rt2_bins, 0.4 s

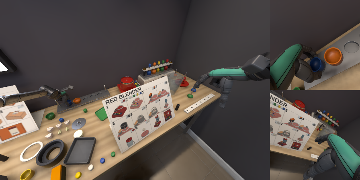R 380 -293 330, -1 0 -100, 97 26 0, 96, tips 15 -12 123, 23 106 124, 6 106 125, -10 40 66, -21 39 60. L 601 528 49, 1 0 -100, -86 -51 -1, 39, tips 15 -20 124, 24 -74 125, 6 -73 125, -10 -42 56, -22 -42 51. Base. Head 0 36. Camera 110 0 571, 78 0 -63, 0 -100 0

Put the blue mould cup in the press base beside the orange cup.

0 128 128 128 128 128 128 0 128 128 128 128 128 128 128 128 128 128 128 128 128 128 128 128 128 122 128 128 128 190 128 128 128 128 128 128 128 128 128 128 128 128 128 128 128 128 128 128 128 128
